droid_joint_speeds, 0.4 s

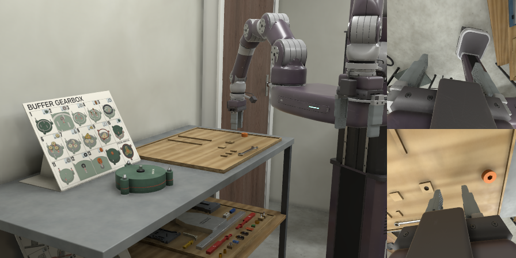R joints 99 52 31 63 0 34 -43, -10 -648 76, 0 1 -100, -83 -56 -1, 41. L joints 39 1 17 134 0 28 -39, 247 339 275, 0 0 -100, 0 -100 0, 94. Torso joints 858. Base. Camera 1041 1134 483, -41 -89 -20, -91 42 1

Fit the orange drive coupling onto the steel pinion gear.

[0.27, 0.69, -0.48, -0.72, 0.02, 0.51, -0.30, 0.56, 0.00, 0.00, 0.00, 0.00, 0.00, 0.00, 0.00, 0.00, 0.000, 0.000, 0.000, 0.000]
